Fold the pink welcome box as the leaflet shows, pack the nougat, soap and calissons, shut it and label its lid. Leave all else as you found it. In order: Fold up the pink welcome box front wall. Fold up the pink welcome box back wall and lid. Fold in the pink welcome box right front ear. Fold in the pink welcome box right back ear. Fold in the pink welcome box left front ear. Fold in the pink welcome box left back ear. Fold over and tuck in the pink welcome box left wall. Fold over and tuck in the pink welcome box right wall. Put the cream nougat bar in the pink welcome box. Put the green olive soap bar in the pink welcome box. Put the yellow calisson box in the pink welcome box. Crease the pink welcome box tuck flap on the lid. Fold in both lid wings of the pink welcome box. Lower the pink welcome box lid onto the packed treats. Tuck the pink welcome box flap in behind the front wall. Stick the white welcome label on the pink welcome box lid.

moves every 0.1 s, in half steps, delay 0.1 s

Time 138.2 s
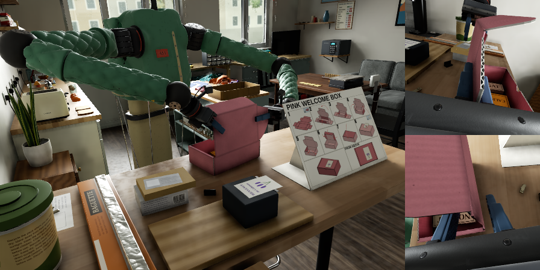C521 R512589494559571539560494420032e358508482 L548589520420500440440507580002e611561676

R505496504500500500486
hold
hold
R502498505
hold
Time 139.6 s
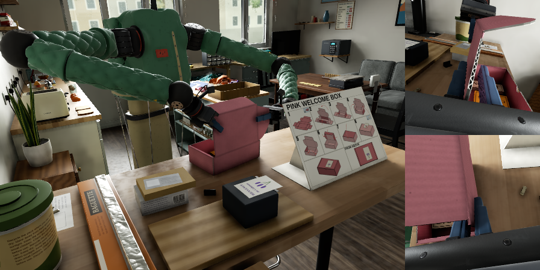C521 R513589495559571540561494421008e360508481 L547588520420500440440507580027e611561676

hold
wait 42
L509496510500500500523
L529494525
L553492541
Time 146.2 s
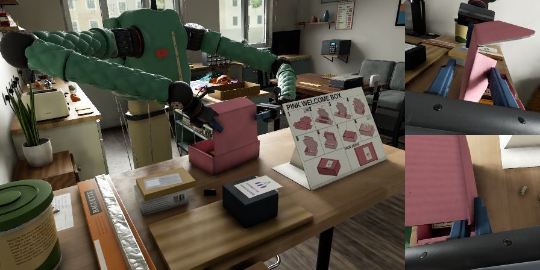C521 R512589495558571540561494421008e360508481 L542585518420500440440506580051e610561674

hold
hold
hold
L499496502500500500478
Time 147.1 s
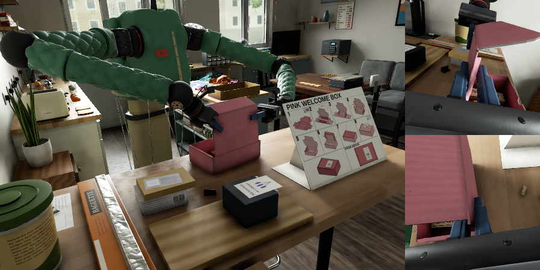C521 R513589495559571539561494421008e360508481 L541585517420500440440506580015e610561672

L499498502500500500493
hold
hold
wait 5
R496496505498502499511
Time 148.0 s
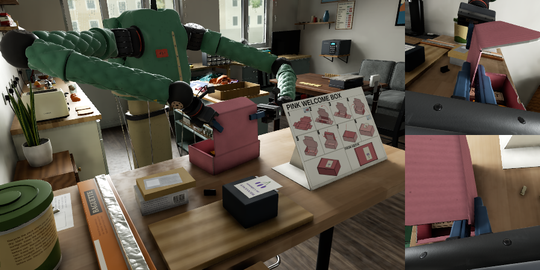C521 R513589495559571540561494421008e360508481 L541585516420500440441506580009e610561672

R491494505498502499534
R480490501
R467484491498502499534 L501496503500496500497
R453478479
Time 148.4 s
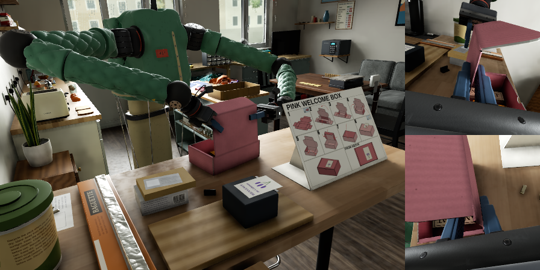C521 R510588494559571538560493420046e355508483 L541585516420500440440506580009e610561672

R439472469500500500505 L498498506498498499500
R434474471502498501500e459504516 L494500515488500493500
R436482483503496503509 L488504525476500484500
R446496511503494510500 L482510538463500474500e492532520
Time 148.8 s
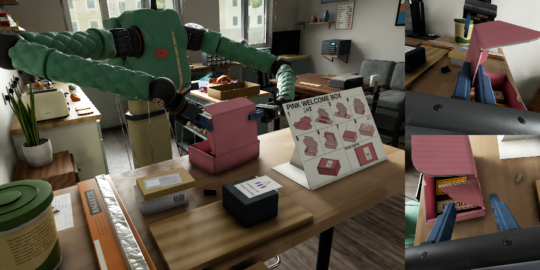C521 R498584488559571539560493420053e345509486 L540586517420500440440511579008e610562673

R453508537506492513509 L477516547453500466500
R456514549507490516500 L475524546451500465500
R453516552507488516509e500498500 L473530545450502465500
R453516552507490516500e500496500 L475536542450502465500
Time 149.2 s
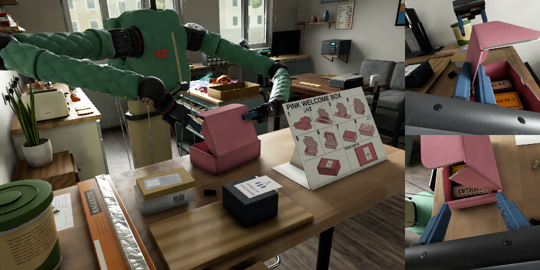C521 R487586494551574544565501424071e339509489 L535589525420500440447549570008e607570681

R461514553507490516500e503500497 L477536536453500466500
R488514556504492510500e524500488 L480532529463500474500
R524514559504496506500 L488524519473500482500
R556512559 L496512511486502492500
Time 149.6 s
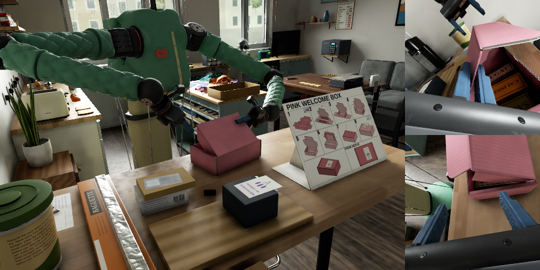C521 R480589505540576551569511429080e337509490 L530597533420500440465581547008e603581688

R576508563499498502500
R582504565e601492463
R580502563e600486467
R567506553e590494474
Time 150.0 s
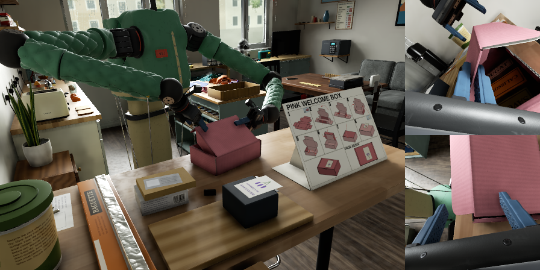C521 R494592518538577552570513430080e354507483 L529599534420500440469585543008e601583689

R552508542500502500494e575502481
R532508528e555504488
R519504516501500498490
R508502507
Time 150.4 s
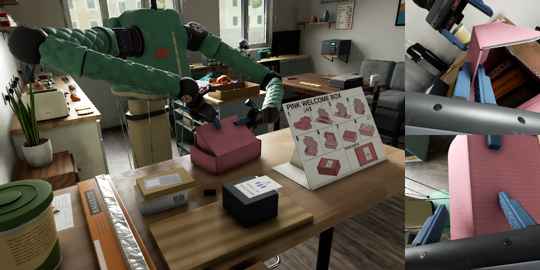C521 R506594527538577552569513429074e369505479 L529599534420500440469585543008e601583689

R502500505
R500498504
L499496502
hold
hold
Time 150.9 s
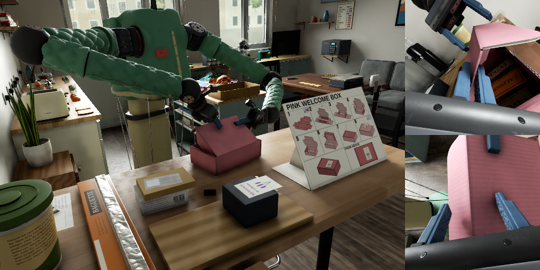C521 R507595528538576552570513429070e370506479 L529599534420500441469585543008e601583689

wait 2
R500500504493498497500
R503504503485496490500 L499496502498498499500
R506508502477496482500
R504512501470498477497 L499498504
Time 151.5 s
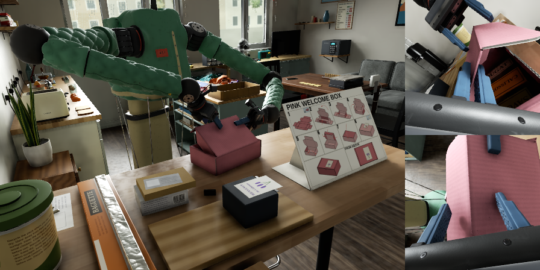C521 R508595528541578548571506430070e370505479 L529599534420500440469585543008e601583689

R504512501465498475500 L499498504497500501500
R504510501465500475492 L499498504496500499500
R504510501467500476500e496518500 L499500504496500499500
R504510501470500477494e478560502 L499502504494500498500e487524495
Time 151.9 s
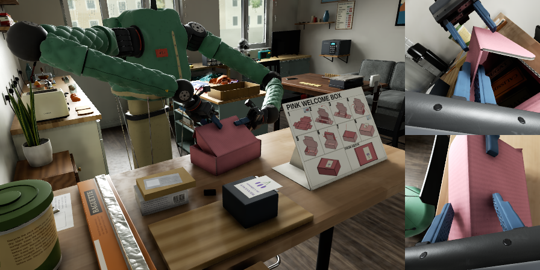C521 R508598527555578530570476433061e367503480 L529599534420501440469586542008e601583689

R502510501475500481500e473578504 L498504506493500497500e481530499
R501510503481500484496e479572504 L496504505491500494500e481530499
R501512503486500488500e490556504 L495506507490500494500
R500512506490500492497e497542503 L494508509490500494500e477534499
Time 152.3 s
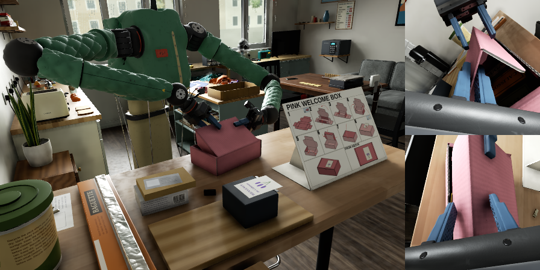C521 R509601527566574516565455440051e360516481 L529601534420501440472588538008e599587691

R500512506e502528501 L496510509488502493500e474538500
R497512507496500499500e507518499 L497510507488502493500e475538498
R499508504 L498506506491500494500e477530497
R499504504 L499502504494500498500
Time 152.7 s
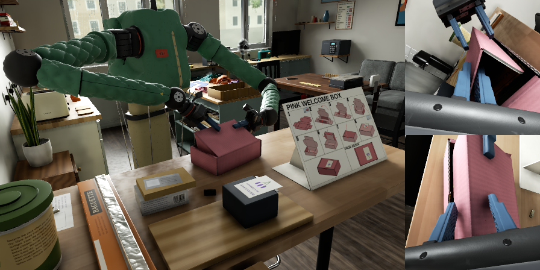C521 R508604528569571513563449442048e358523482 L528603535420501440478593531008e595593692

hold
L499498504
hold
hold
R501498503 L500498504499498502505e486518497
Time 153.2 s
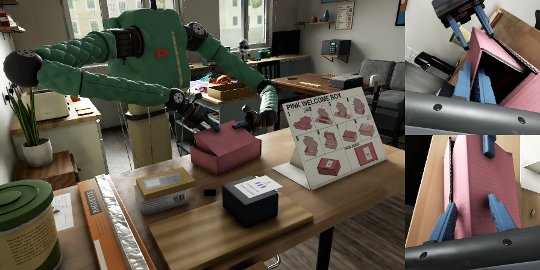C521 R508604528569571512563449442048e358523482 L528604535420501440479594529008e593595693

L506498507499496502507e481524503
L519498516497496501500
L536496529497496501500
L550496542e488514540
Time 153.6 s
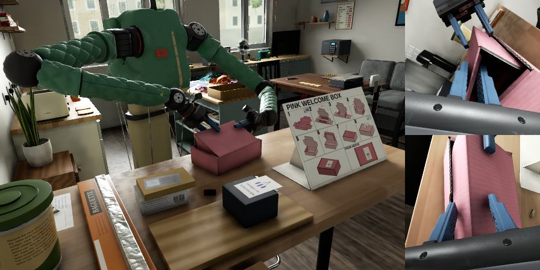C521 R508604528569571512564449442048e358523482 L531604537422500438478594527015e591598696

L559492547500498500505e488512545
L566482546504496500500e507488542
L560472533510494497514e529460531
R499500502 L542476513523486492500e540442518
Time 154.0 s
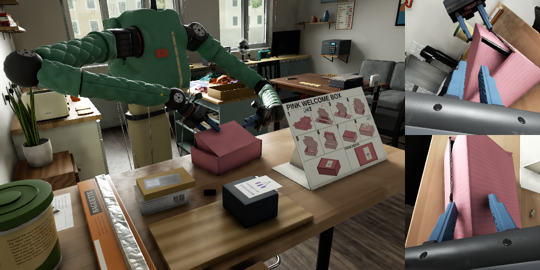C521 R508604528569572512563449442048e358523482 L544602547424502436478593529031e591597707

R499502504502500501500 L521486496537476489500e542436504
R499502504501500503504 L513488488542472487513e543434494
R497504503503500503500 L510490487540474486500e542434480
R497504503505498504500 L507492488535476488500e535440471
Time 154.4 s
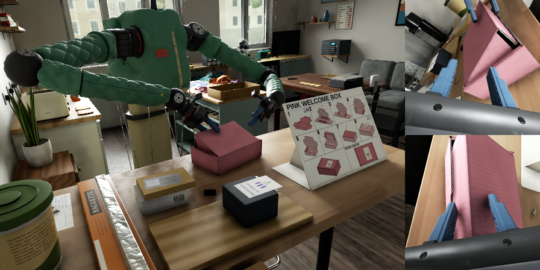C521 R508605528568572513564450442051e358523482 L549599545436526427479584549047e601582711

R496504505507498505500 L507494488535476488500e529450466
R495504507510500508512 L504496489538476487513e522462457
R492506510516500513500 L503496486542472487500e509488445
R490504513523500518500 L507494483545470486500e499508433
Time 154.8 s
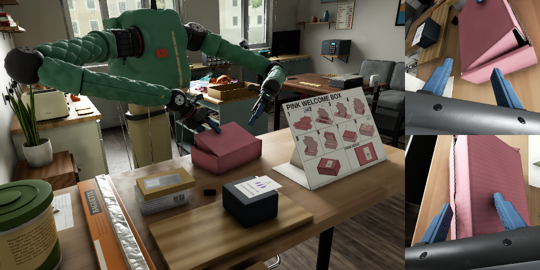C521 R507606529563575520567459438065e360519481 L550598542456555429474568569060e608570703

R490504515528500522509e532486491 L507496481547468485500e502500415
R488504514531500525500e529496492 L503500477557462482500
R488506514534498529500 L497504475565456479500
R491508511529498525500 L496504473568454476500
